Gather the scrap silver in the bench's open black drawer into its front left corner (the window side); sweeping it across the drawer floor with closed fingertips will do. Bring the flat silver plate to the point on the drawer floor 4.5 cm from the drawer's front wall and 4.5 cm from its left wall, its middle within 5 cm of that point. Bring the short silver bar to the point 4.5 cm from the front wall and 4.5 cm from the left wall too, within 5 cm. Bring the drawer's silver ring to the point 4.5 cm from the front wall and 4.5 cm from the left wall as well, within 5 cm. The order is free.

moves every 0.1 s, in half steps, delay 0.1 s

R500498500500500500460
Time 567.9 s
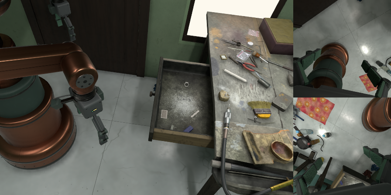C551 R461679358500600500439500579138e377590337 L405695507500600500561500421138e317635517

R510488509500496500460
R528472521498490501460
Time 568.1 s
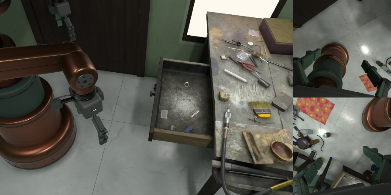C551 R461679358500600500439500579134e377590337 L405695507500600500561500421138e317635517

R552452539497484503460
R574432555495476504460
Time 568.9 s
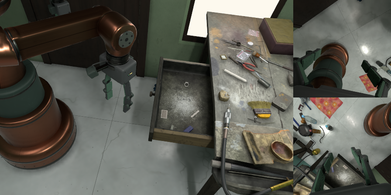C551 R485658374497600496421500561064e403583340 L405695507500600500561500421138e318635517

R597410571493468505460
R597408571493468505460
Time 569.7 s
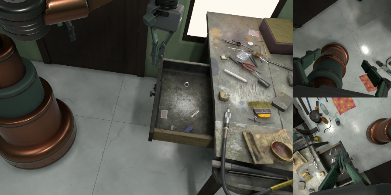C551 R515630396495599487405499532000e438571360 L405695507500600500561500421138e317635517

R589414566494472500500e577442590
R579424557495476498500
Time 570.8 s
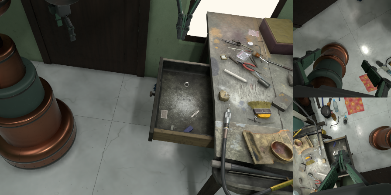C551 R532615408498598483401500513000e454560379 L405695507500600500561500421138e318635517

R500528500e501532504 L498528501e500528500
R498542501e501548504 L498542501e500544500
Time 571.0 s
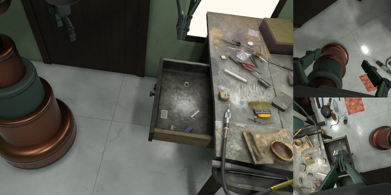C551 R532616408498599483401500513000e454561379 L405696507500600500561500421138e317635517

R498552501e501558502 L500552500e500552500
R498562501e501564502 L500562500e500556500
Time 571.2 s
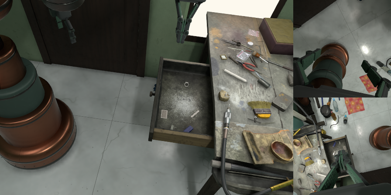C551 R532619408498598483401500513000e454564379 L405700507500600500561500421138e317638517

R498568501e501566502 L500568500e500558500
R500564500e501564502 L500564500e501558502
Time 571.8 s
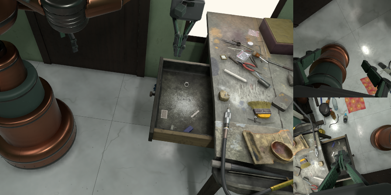C551 R532634408498598483401500513000e454579380 L405714507500600500561500421138e317651517

R500556500e502558499 L500554500e500558500
R500558500e502558499 L500558500e500558500
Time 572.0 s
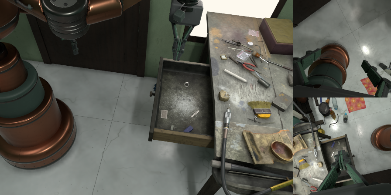C551 R532638408498598483401500513000e454584379 L405719507500600500561500421138e317656517

R498556501e502558499 L500556500e501558502
R498554501e502558499 L498554501e501558502
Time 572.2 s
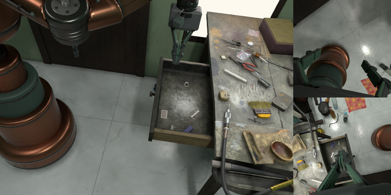C551 R532643408498598483401500513000e454588379 L405723507500600500561500421138e317660517

R498554501e502558499 L498556501e501558502
R500554500e504556499 L498554501e500558500
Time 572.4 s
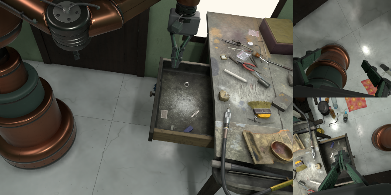C551 R532647408498598483401500513000e454593379 L405728507500600500561500421138e317665518

R500556500e504556499 L498558501e500558500
R500556500e504556499 L500556500e501558502
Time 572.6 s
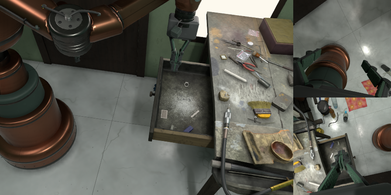C551 R532652408498598483401500513000e455597379 L405732507500600500561500421138e317669518

R498556501e504558499 L499558498e501558502
R498556501e504558499 L500556500e501558502
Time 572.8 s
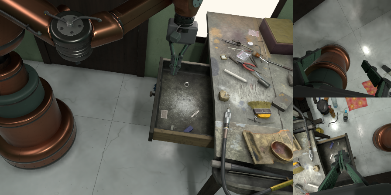C551 R532656408498598483401500513000e455601379 L405736507500600500561500421138e317674518

R498554501e504556499 L500554500e501558502
R498552501e504554499 L498552501e501558502
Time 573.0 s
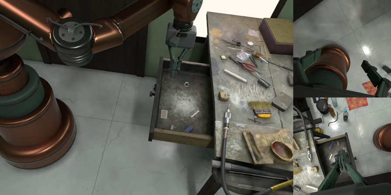C551 R532660408498598483401500513000e455606378 L405741507500600500561500421138e317678518

R498552501e504554499 L498554501e501558502
R498552501e503554497 L498554501e501558502
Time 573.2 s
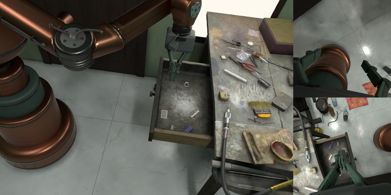C551 R532665408498598483401500513000e455610378 L405745507500600500561500421138e317683518

R500552500e503554497 L500552500e501558502
R500546500e505550496 L500546500e503558501
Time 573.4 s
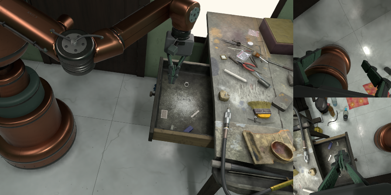C551 R532669408498598483401500513000e455615378 L405749507500600500561500421138e317687518

R500536500e505544496 L500536500e503552501
R498522501e503530497 L501524502e503538501
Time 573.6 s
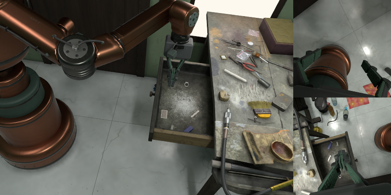C551 R532673408498598483401500513000e455619377 L405753507500600500561500421138e318692518

hold
hold
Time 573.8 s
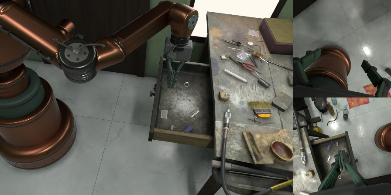C551 R532674408498599483401500513000e456622377 L405755507500600500561500421138e318695518

hold
hold
hold
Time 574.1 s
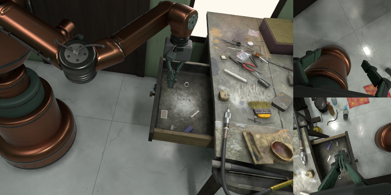C551 R532674408498599483401500513000e456622377 L405755507500600500561500421138e318696518

R500506500 L500504500
R500514500e503514501 L499514498e500514500
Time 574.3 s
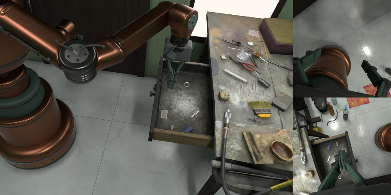C551 R532674408498598483401500513000e456622377 L405755507500600500561500421138e318696518

R500526500e502526499 L497526499e500526500
R500540500e504540499 L497540499e500542500
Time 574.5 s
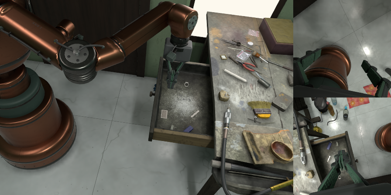C551 R532675408498599483401500513000e456623377 L405755507500600500561500421138e318696518

R500552500e503548497 L498552501e501552502
R500562500e503556497 L498562501e501558502
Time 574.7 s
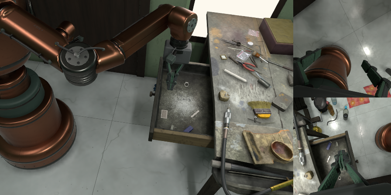C551 R532678408498598483401500513000e456626377 L405758507500600500561500421138e318699518

R498570501498500501500e503560497 L498570501e500560504
R499568503e506558498 L499568498498500501500e501560504
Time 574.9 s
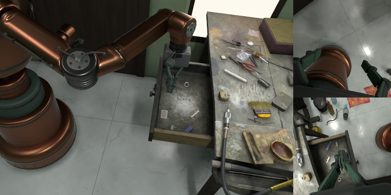C551 R532683408498598483401500513000e456630376 L405763507500600500561500421138e318704519

R498562501e505556496 L499562498e501560504
R500558500e505554496 L500558500e501560502
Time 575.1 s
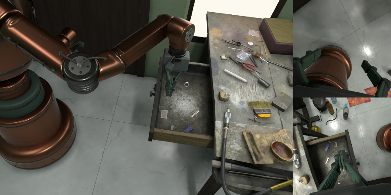C551 R532688408498598482401500513000e456635376 L405768507500600500561500421138e318708519

R500558500e504554494 L498558501e501560502
R500556500e504552494 L498558501e501560502
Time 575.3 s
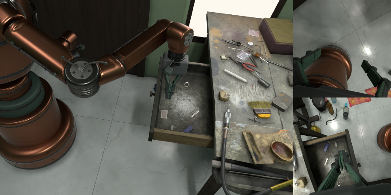C551 R532693408497598482401500513000e457639376 L405773507499600499561500421138e318713519

R500558500e504552494 L498558501e501560504
R498556501e504550494 L500556500e501560504
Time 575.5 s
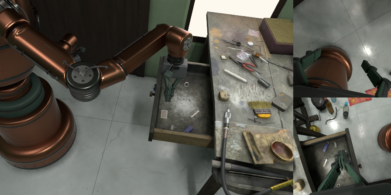C551 R532698408497598482401500513000e457643375 L405778507499600499561500421138e318718519

R498560501501500502500e504552494 L500558500e501560504
R498556501e504550494 L500556500e501560504
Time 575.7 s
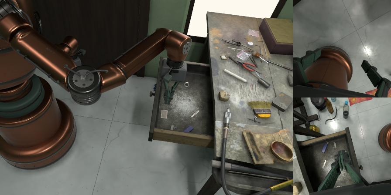C551 R532702408497598482401500513000e457647375 L405782507499600499561500421138e318722520

R500558500e504550494 L500558500e501560502
R500558500e504548494 L500558500e501560502
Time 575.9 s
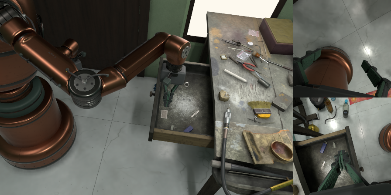C551 R532707408497598482401499513000e457651374 L405787507499600499561500421138e318727520

R501556502e504548494 L497556499e501560502
R498556501e503546492 L499556498e501560504
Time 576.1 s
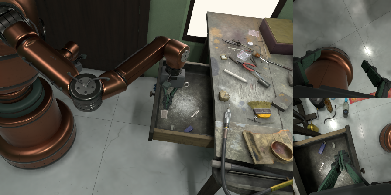C551 R532711408497598482401499513000e458655374 L405791507499600499561500421138e318732520

R498556501e503546492 L499558498e501560504
R498556501e503546492 L500558500e501560504
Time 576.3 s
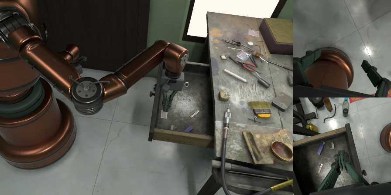C551 R532716408497598482401499513000e458658373 L405796507499600499561500421138e318736520

R500556500e504546494 L498558501e501560504
R500556500e504544494 L500558500e501560504
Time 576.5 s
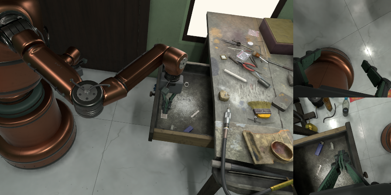C551 R532720408497598482401499513000e458662373 L405800507499600499561500421138e318741521

R500554500e501544493 L500556500e501560504
R500554500e501544493 L501554502e502560506
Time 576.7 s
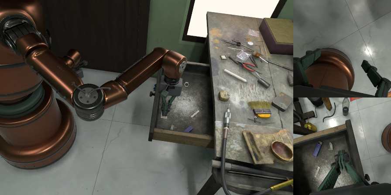C551 R532725408497598482401499513000e459665372 L405805507499600499561500421138e318746521

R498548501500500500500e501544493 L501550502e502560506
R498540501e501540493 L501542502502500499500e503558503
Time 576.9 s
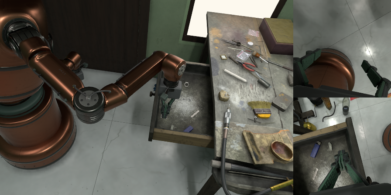C551 R532729408497598482401499513000e459669372 L405809507499600499561500421138e318750521

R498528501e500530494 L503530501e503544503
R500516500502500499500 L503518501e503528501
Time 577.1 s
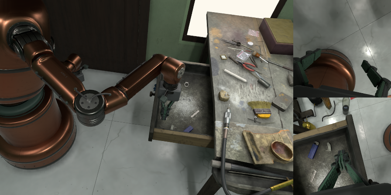C551 R532732408497598482401500513000e459672371 L405813507499600499561500421138e318755522

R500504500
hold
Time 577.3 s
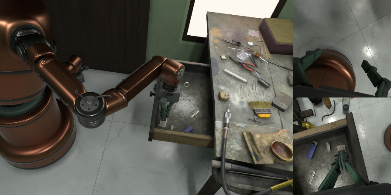C551 R532734408497598483401500513000e459674371 L405814507500600500561500421138e319758522

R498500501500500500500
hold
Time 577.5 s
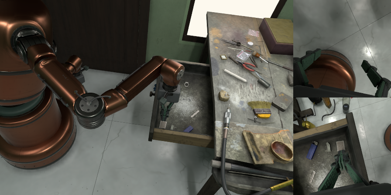C551 R532734408498599483401500513000e459674370 L405815507500600500561500421138e319758522

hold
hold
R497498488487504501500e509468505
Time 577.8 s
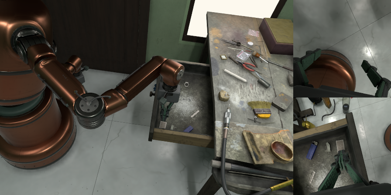C551 R532734408498599483401500513000e459674370 L405815507500600500561500421138e319758522

R496494478475506503500e519442514
R495492465464510506500e527424526
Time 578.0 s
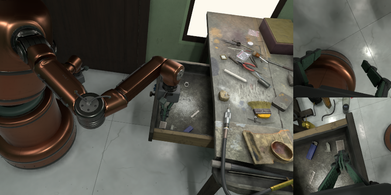C551 R532734408497598482401500514000e459674371 L405815507500600500561500421138e319758522

R495492461460510507500e530438531
R495496455457512506500e531460535
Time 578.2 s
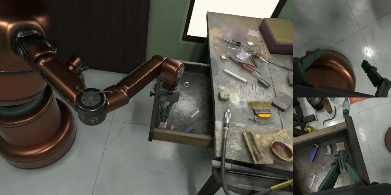C551 R532734406496596474401500516000e461668372 L405815507500600500561500421138e319758522

R495500455457512506500e531490535 L498500501
R494510459462512507500e531506535
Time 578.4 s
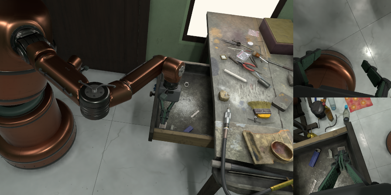C551 R531733403493593463402500519000e464664375 L405815507500600500561500421138e319758522

R496514467468510506500e528514532
R496514480478506504500e517512521
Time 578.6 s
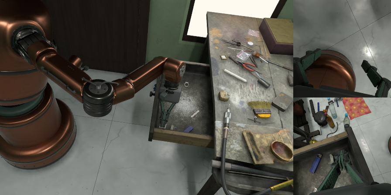C551 R531734399489588453403500522000e466664378 L405815507500600500561500421138e319758522

R498508490 L500500500
hold
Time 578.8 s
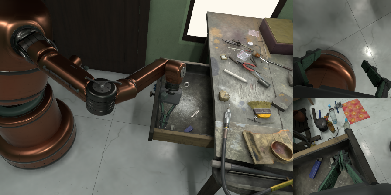C551 R531735397486584447403500525000e468665380 L405815507500600500561500421138e319758522

hold
hold
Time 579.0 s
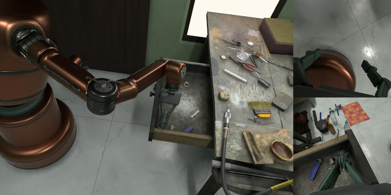C551 R531736396486583446403500525000e468665380 L405815507500600500561500421138e319758522

hold
R499500498
R499504496e500490500
R498508494e500486500
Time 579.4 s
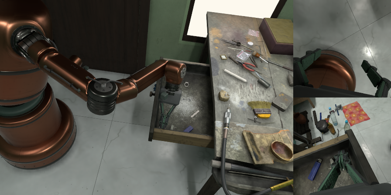C551 R531736396486583446403500525000e468665380 L405815507500600500561500421138e319758522

R498510494e500484500
R498510494e500488500
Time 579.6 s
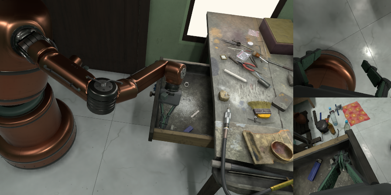C551 R530736396486583446403500525000e468665380 L405815507500600500561500421138e319758522

R498512494
R499512496
